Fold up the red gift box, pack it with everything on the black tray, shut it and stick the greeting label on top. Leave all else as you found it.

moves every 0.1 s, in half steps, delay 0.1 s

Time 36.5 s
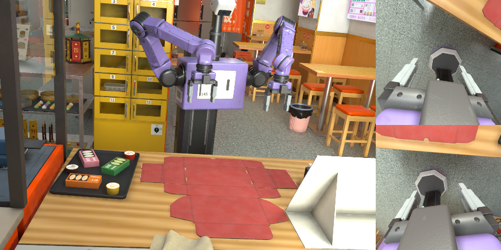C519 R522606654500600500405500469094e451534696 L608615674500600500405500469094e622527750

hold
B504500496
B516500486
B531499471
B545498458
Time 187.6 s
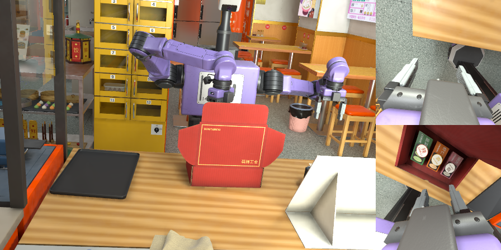C519 R536605593500600500430500429051e460545628 L659610650501600500400501495094e669595722

R500444500e502446500 L500444500e500446500
R500446500e500448500 L500448500e500448500
R500446500e500448500 L500448500e500448500
R500448500e500448500 L500448502e500448502
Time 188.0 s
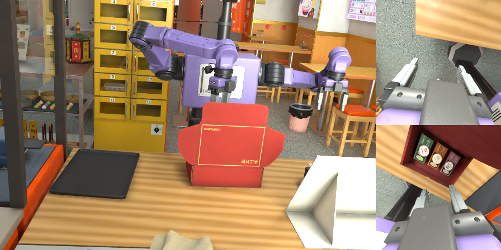C519 R536596593500600500430500429051e460536628 L659600650501600500400501495094e669586722

R500448500e500448500 L500448502e500448500
R500452500e500450500 L500450502e500450500
R500452500e500452500 L500452500e500452500
R500452500e500452500 L500452500e500452500
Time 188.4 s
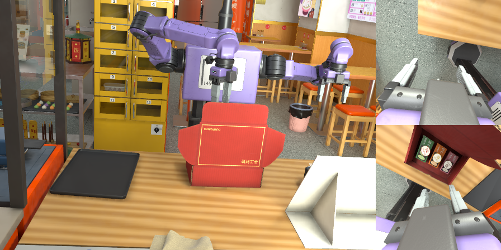C519 R536587593500600500430500429051e460527628 L660592650501600500400501495094e669577722

R498450500e500450500 L500452500e500450500
R498450500e500450500 L498450500e500450500
R498450500e500450500 L498450500e500450500
R500452500e500452498 L498452500e500452500
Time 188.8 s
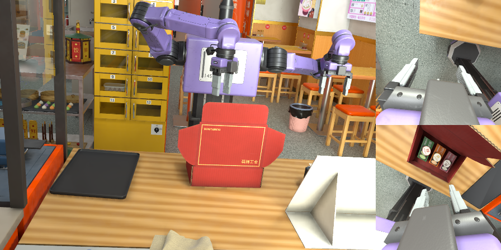C519 R536579593500600500430500429051e460519628 L659583650501600500400501495094e669569723

R500452500e502450498 L500450500e500452500
R500452500e500450498 L500452500e500452500
R500458500e500452498 L500458500e498458500
R500468500e500462496 L500468500e498468500
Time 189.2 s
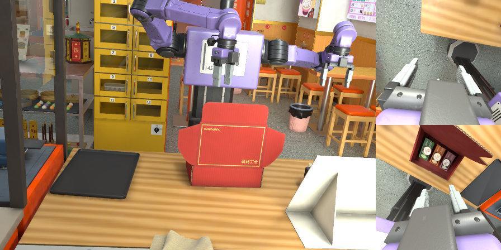C519 R536571593500600500430500429051e460510628 L659575650501600500400501495094e669561722

Le498482500
hold
hold
hold
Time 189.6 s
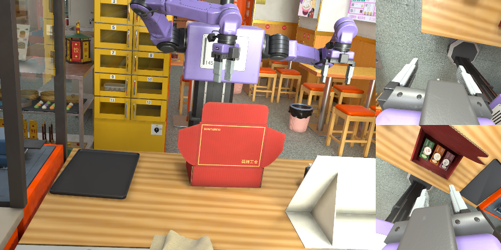C519 R536569593500600500430500429051e460507628 L659573650501600500400501495094e668559723

hold
B497500501
B487500502
B477500503
B475500504
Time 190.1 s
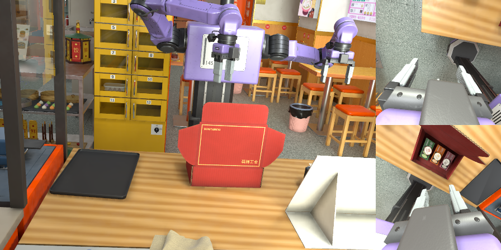C519 R536569595500600501430501429051e460507632 L659573652501600501400501495094e668558728

B485500503
hold
hold
hold
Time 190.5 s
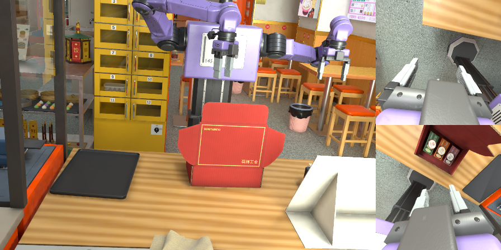C519 R537568603500600499431500428051e460507636 L660573661501600499400501494094e668559733

hold
hold
hold
hold
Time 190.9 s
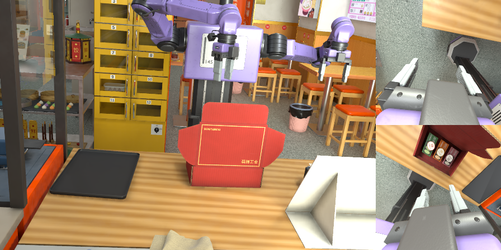C519 R537568602500600500430500428051e460507635 L659573660501600500400501494094e668558732

hold
hold
hold
hold
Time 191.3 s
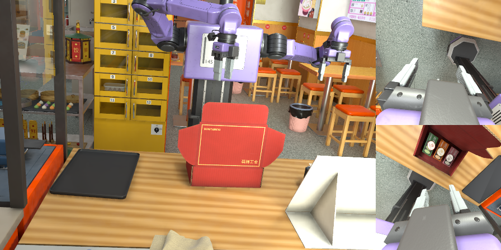C519 R537569601500600500430500428051e460507635 L660573659501600500400501494094e668558732

R503502486498486500500
R505508463498472500500
R508512447498460500500
R509512443498458502500
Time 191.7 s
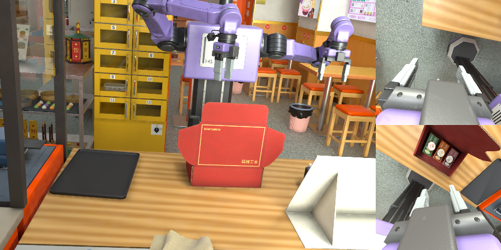C519 R537569598500600499438500422051e462510633 L659573660501600500400501494094e668558732

R509512445496456502500e522536474
R508510447496456500500
R510510447496456500500
R507510445496458500500
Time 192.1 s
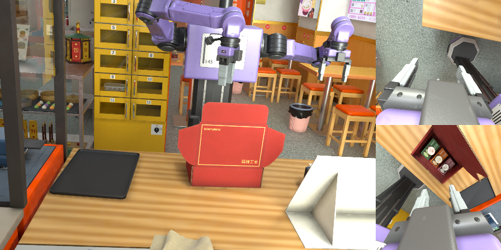C519 R539571589500600498460498408051e466516629 L660573659501600500400501494094e668558732

R509512445496458500500
R509512445496458500500
R510512447496456500500
R508514447496456500500e527534484
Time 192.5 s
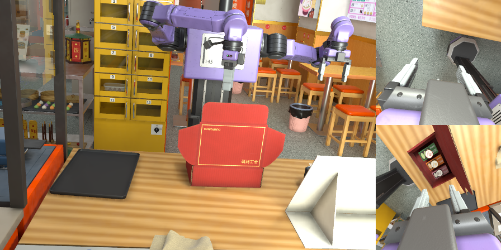C519 R541573579500600497484497401051e471521626 L660573659501600500400501494094e668558732

R508522449496460500500e527538484
R508536455496466500500e523544484
R505556467498478500500
R502566482498488500500
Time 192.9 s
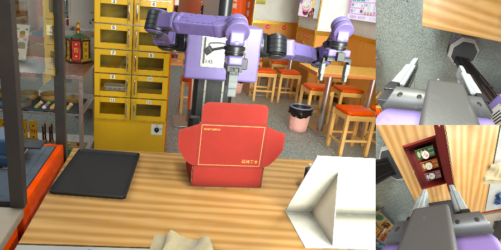C519 R542578571501600495508495400051e475528624 L659573659501600500400501494094e668558732

R499552492
R500538502500498500460
R500532500504500500460
R500530498506500501470
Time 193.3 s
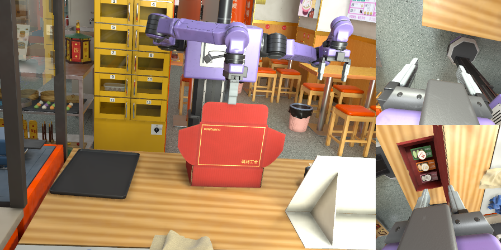C519 R542582570501600492511492401015e474529623 L659573661501600500400501494094e668559732

hold
hold
hold
hold
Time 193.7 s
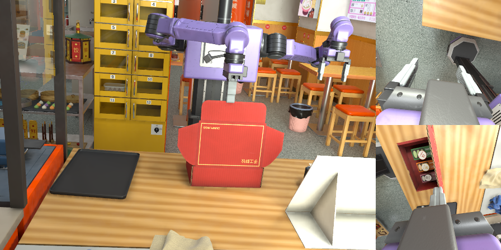C519 R542582570501600493511492401000e474529623 L659573660501600500400501494094e668559732

hold
hold
R499512494
R499492494
R501478490
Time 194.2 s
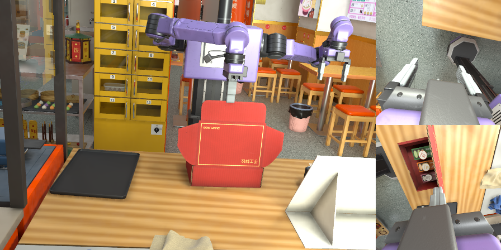C519 R542582570501600494511494401000e475529623 L659573660501600500400501494094e668559732

R501466486502500500540
R502468480500500500540e522496500
R502478474500500500534e528506498
R502492478
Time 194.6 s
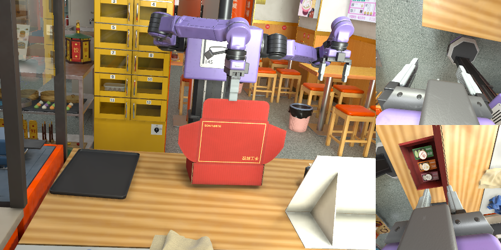C519 R542577566501600495511495401050e478528623 L659573660501600500400501494094e668558732

R503498484
hold
hold
hold
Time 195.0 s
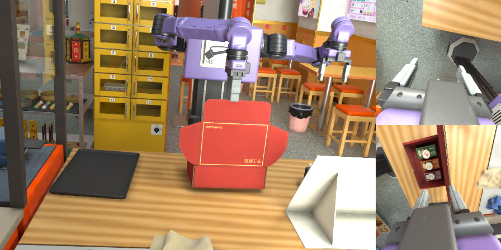C519 R543577564501600495511495401050e480529623 L660573659501600500400501494094e668558732

R500500496 L458516473494504501460e508510477
R501506488 L419534441488508501460e518520450
R502510480 L392548407484512501460e527522419
R500512478 L390550391484514503460e530510401
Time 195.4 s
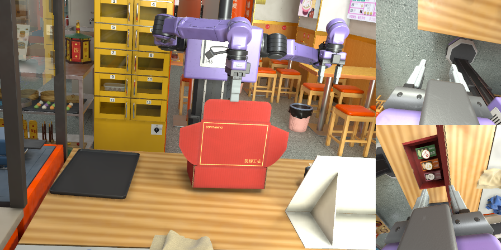C519 R543578563501600495511495401050e482530623 L649577652500600496400500498048e670561725

R500510480 L388550385482514504460e529486395
R501508484 L384550387480514504482
R503506486 L375550398480512504500
R501506488 L368548407480514504500
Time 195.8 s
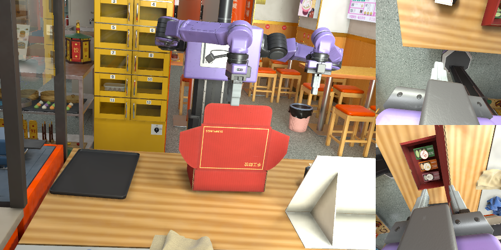C519 R543580559501600495511495401050e485531623 L630586632498599487400499506000e676554707

R501504490 L363548421480514504500
L362550431478514504500
L364550439478514506500e467404376
L366550439480514506500e450420366
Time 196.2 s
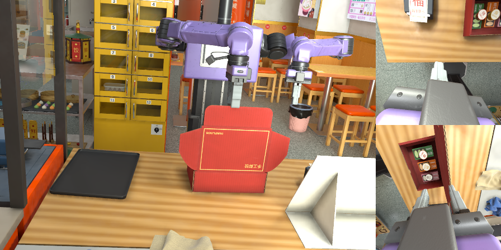C519 R543581558501600495511495401050e486532622 L607595619497597477401500513000e674534685

L370548433480514506500e436440361
L369550423480514506500e422456358
L368550417481514508500e408476363
L368550415483514508500e401494372
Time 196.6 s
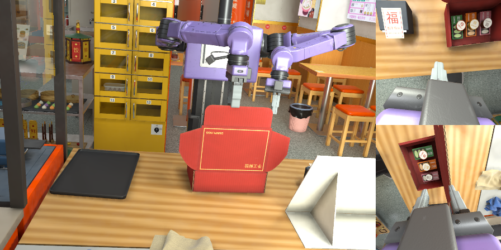C519 R543581558501600495511495401050e486532623 L586603607493594468402500521000e661525661

L370548417482514506500e396510384
L372548416482514506500e393522397
L381554418482514506500e394536411
L391560421484512505500e399546424
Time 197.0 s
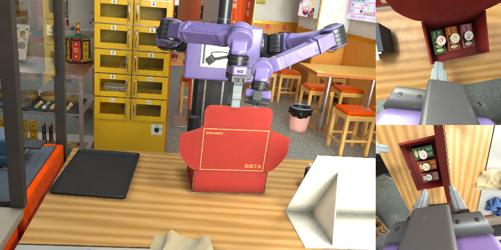C519 R543581558501600495511495401050e486532623 L565612592488591460404500529000e642527642

L410570427e413556439
L428576432492504503500e424562452
R500498500498500500500 L445582438
L453586442496502502500
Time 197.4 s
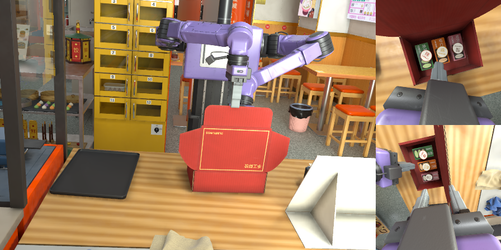C519 R543581558501600495511495401050e486532623 L551625580486589456405501532000e628537632

L459588443
L463584447
L475558462
L486530481
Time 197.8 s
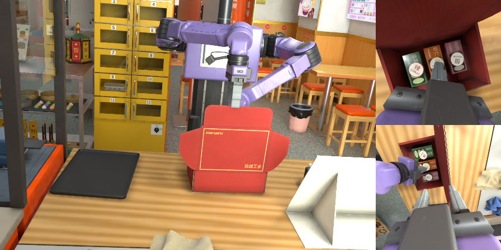C519 R543581558501600495511495401050e486532623 L545639571485589456405500532000e617547629

hold
hold
hold
hold
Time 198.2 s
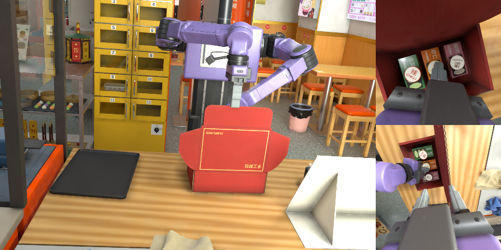C519 R543581558501600495511495401050e486532623 L544640570485588456405500533000e616548629

L504516496e500520500
L505532492
L505536494
L502530496
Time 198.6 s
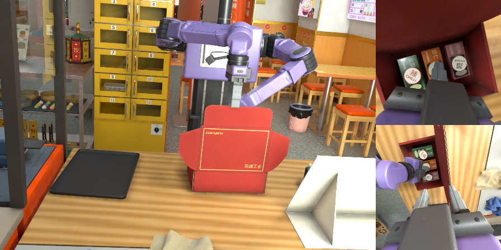C519 R543581558501600495511495401050e486532623 L545644569485588456405500532000e616551629

L502522500
L500522502
R500494500 L500522504
hold
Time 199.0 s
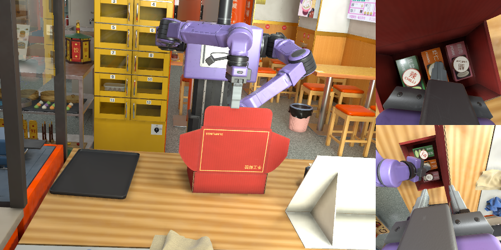C519 R543581558501600495511495401050e486532622 L545645569485588455405500532000e615552629

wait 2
R500490498
R500488498
R500486496
R500482496
R500482496
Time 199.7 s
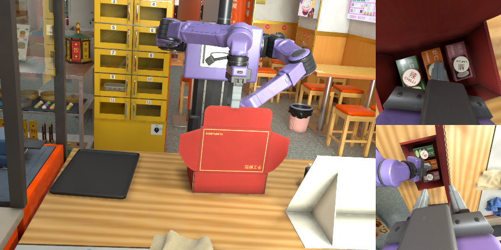C519 R543581559501600496511496401049e486532622 L545645569485588455405500532000e615552629

R500482498
R500482496
R500482496
hold
